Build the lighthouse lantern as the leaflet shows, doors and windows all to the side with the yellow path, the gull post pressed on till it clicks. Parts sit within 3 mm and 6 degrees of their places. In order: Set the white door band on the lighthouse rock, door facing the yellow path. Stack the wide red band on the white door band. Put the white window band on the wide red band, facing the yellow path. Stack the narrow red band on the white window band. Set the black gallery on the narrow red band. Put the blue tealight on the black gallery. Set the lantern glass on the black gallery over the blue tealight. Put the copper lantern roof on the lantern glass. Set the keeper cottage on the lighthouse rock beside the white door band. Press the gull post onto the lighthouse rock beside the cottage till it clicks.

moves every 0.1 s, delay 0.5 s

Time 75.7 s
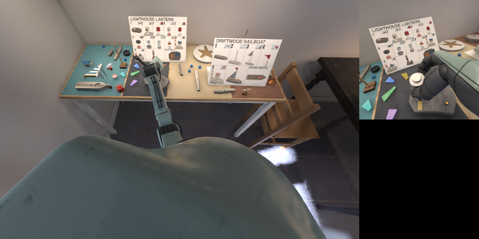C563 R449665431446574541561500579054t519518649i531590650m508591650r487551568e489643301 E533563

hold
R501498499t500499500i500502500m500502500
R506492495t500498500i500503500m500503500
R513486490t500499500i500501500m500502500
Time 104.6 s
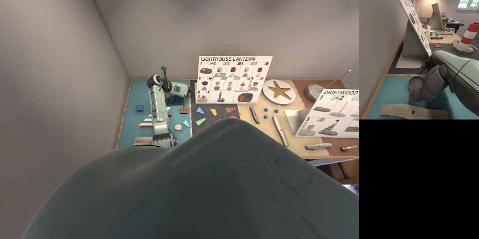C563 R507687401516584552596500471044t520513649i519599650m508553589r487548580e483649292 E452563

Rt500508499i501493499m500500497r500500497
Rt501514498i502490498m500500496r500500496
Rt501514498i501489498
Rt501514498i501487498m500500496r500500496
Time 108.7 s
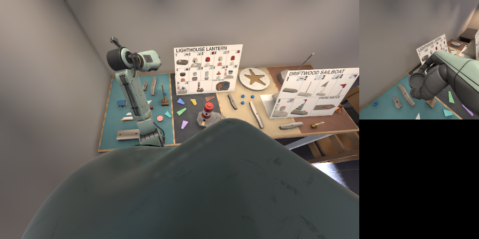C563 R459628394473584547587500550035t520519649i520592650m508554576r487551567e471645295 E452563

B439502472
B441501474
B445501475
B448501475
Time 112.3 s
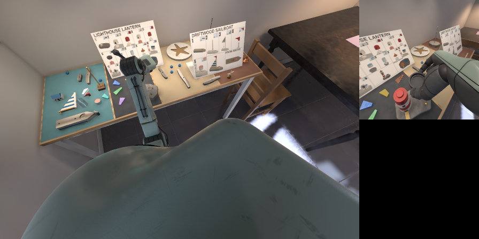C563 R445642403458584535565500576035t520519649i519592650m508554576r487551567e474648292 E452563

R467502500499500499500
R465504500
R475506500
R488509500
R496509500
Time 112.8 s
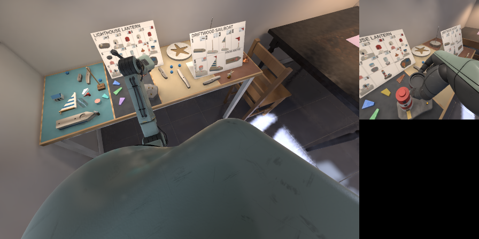C563 R440642403458584535564500577035t520519649i519592650m508554576r487551567e472647292 E452563

R500508500
R500508499
R500508500
R500505500
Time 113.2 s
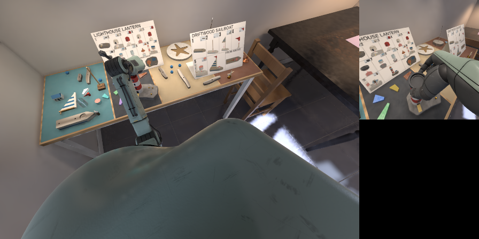C563 R430645403459585534564501576035t520519649i519592650m508554576r487551567e468646293 E452563

hold
hold
hold
Rt501507499i501494499
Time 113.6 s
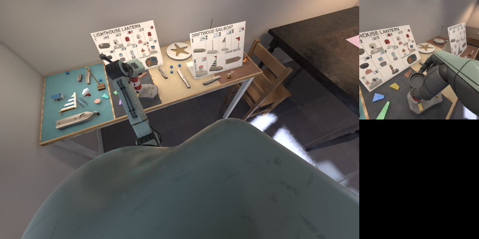C563 R429649403459584534564501576035t520519649i519592650m508554576r487551567e468647291 E452563

Rt499500500i500499500
Rt500499500i500501500
hold
Rt500499500i500501500
Ri500501500
Rt500495500i500505500m500500501r500500501
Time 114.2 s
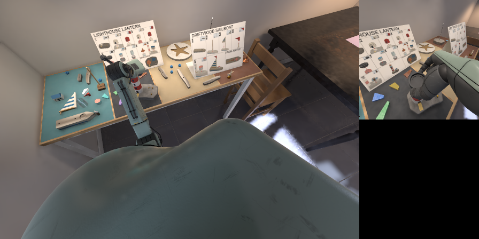C563 R429649403459584534564501577036t520518649i519592650m508554576r487551567e468647291 E452563

Rt500495500i500506500m500499506r500498506
Rt500497500m500500507r500497508
Ri500502500m500500507r500497508
Rm500500507r500499506
Rm500499506r500500504
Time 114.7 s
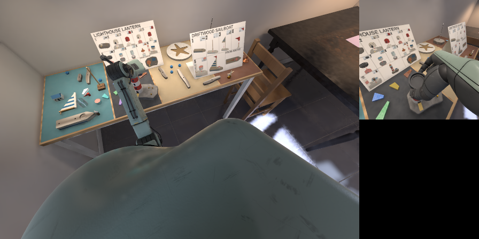C563 R429649403459584534564501577039t520516649i519594650m508554576r487551567e468647291 E452563

hold
Rm500500502r500500502
Rr500500501
R503495498t499498500i500502500
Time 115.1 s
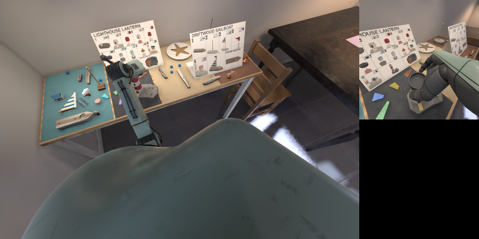C563 R429649403459584534564501577045t520512649i519600650m508553584r487548576e468647291 E452563

R507488494
R512480490t500497500i500503500
R515474487
R515475488
R511481492
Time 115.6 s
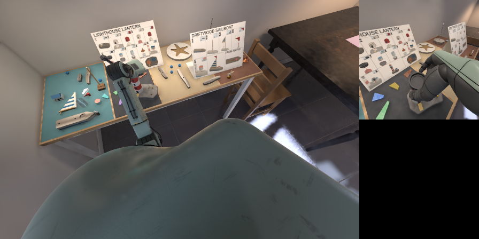C563 R429649403459584534564501577045t520512649i519600650m508553589r487548580e468647291 E452563

R506489495
R503494497
hold
R501498500
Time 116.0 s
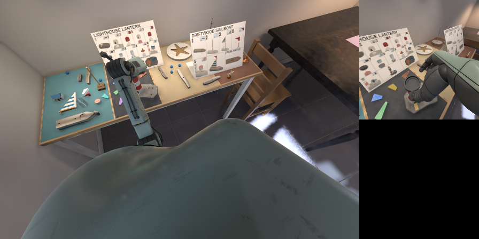C563 R434641399459584534564500576049t519510649i519603650m508553589r487548580e469647291 E452563

hold
hold
hold
B500500499
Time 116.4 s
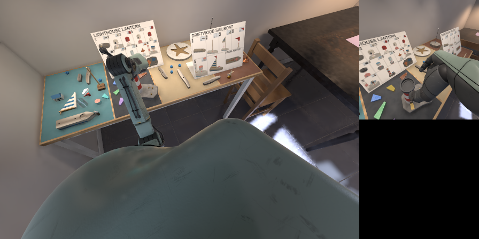C563 R437635396459584534564501577049t520509649i519603650m508553589r487548580e469647292 E452563

B500500496
B500500491
B500500486
B500500482
B500500478
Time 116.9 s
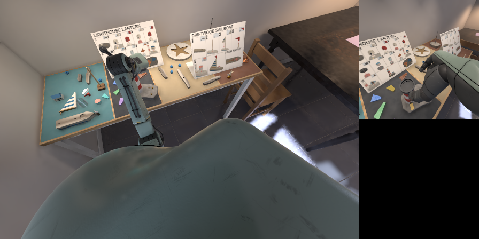C563 R437635396459584534564501577049t520509649i519603650m508553589r487548580e470647292 E452563

R501500500 B500500474
B500500470
B500500466
B500500462
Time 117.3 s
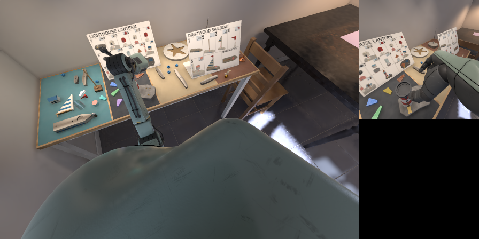C563 R437635396459584534564501577049t520509649i519603650m508553589r487548580e469647292 E452563

B500500458
B500500455
R501500500 B500500452
B500500448
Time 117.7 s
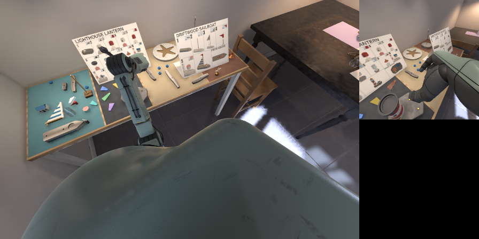C563 R438635396459584534564501577049t520509649i519603650m508553589r487548580e469647292 E452563

B500500445
B500500443
B500500441
B500500439
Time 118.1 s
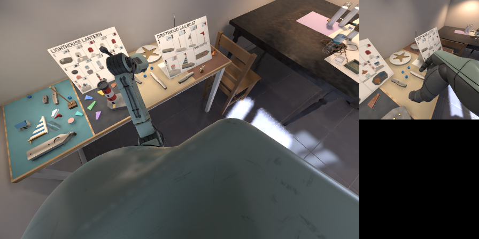C563 R438635396459584534564501577049t520509649i519603650m508553589r487548580e470647292 E452563

B500500436
B500500434
B500500433
B500500432
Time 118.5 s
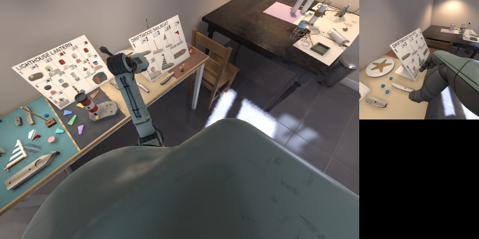C563 R438635396459584534564501577049t520509649i519603650m508553589r487548580e468647291 E452563

B500500431
B500500430
B500500430
B500500430
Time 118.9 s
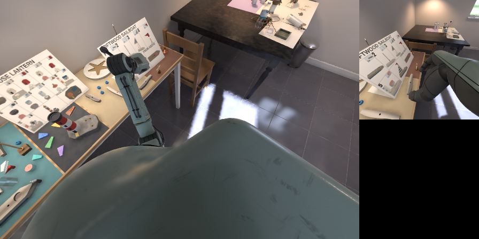C563 R438635396459584534564501577049t520509649i519603650m508553589r487548580e468647291 E452563

B500500430
B500500431
B500500432
B500500433
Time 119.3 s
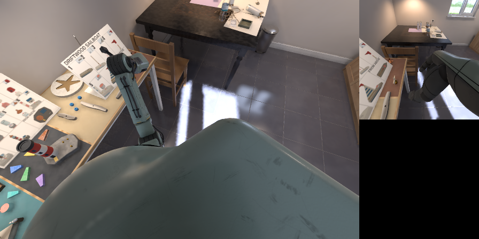C563 R438635396459584534564501577049t520509649i519603650m508553589r487548580e468647291 E452563

B500500434
B500500436
B500500438
B500500440
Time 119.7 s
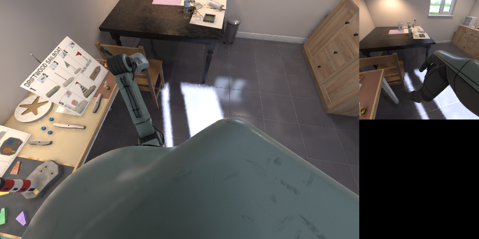C563 R438635396459584534564501577049t520509649i519603650m508553589r487548580e468647291 E452563

B500500442
B500500445
B500500449
B500500452
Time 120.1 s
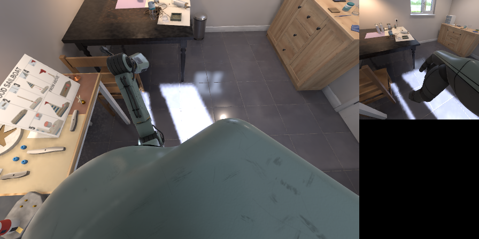C563 R438635396459584534564501577049t520509649i519603650m508553589r487548580e468647291 E452563

B500500454
B500500458
B500500462
B500500466
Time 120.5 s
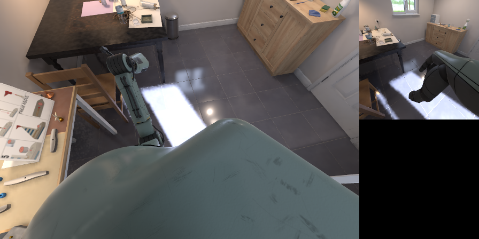C563 R438635396459584534564501577049t520509649i519603650m508553589r487548580e468647292 E452563

R499500499 B500500469
B500500473
B500500478
B500500482
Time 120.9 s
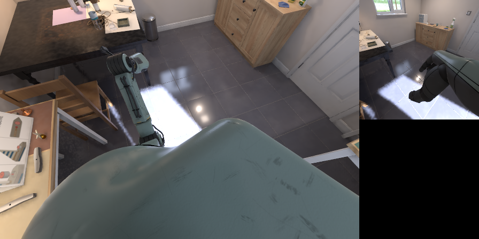C563 R438635396459584534564501577049t520509649i519603650m508553589r487548580e469647292 E452563

R499500500 B500500486
B500500491
B500500496
B501500499
